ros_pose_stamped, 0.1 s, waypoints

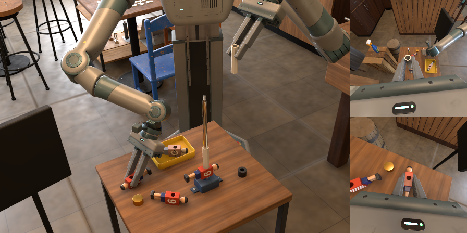R 659 -271 25, 40 -43 -81, -73 -69 0, 24. L 601 80 454, 46 -57 -67, -78 -63 0, 20. Base. Camera 1607 -67 978, -81 -3 -59, 1 100 -6
right_pose: {position: {x: 0.6590, y: -0.2713, z: 0.0246}, orientation: {x: 0.873, y: -0.377, z: 0.283, w: 0.122}}
right_gripper: {position: 0.0242}
left_pose: {position: {x: 0.6006, y: 0.0799, z: 0.4535}, orientation: {x: 0.826, y: -0.394, z: 0.363, w: 0.175}}
left_gripper: {position: 0.0197}
base: {forward: 0.0000, left: 0.0000, turn_left: 0.000}

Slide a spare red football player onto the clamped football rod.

right_pose: {position: {x: 0.6588, y: -0.2715, z: 0.0247}, orientation: {x: 0.874, y: -0.375, z: 0.283, w: 0.122}}
right_gripper: {position: 0.0000}
left_pose: {position: {x: 0.6007, y: 0.0794, z: 0.4535}, orientation: {x: 0.826, y: -0.394, z: 0.364, w: 0.175}}
left_gripper: {position: 0.0000}
base: {forward: 0.0000, left: -0.0005, turn_left: 0.001}
